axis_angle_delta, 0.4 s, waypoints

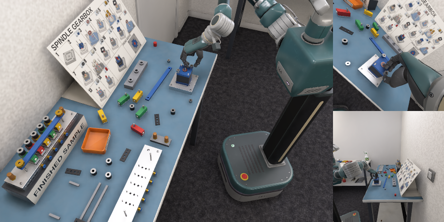R 451 -155 110, -2 1 -100, 96 -27 -2, 19, tips 15 31 124, 24 65 125, 6 64 125, -10 40 66, -21 39 59. Base. Camera 713 699 915, -11 -60 -79, -99 17 0

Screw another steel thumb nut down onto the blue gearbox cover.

position: 0.0 0.0 -0.5; rotation: 0.02 -0.02 1.00 39.9; gripper: 1.3; thumb: 0.0 0.0 0.0; index: 0.0 -0.6 0.0; middle: 0.0 -0.6 0.0; ring: -0.1 0.0 0.0; little: 0.0 0.0 0.1
base: 0.0 0.0 0.0
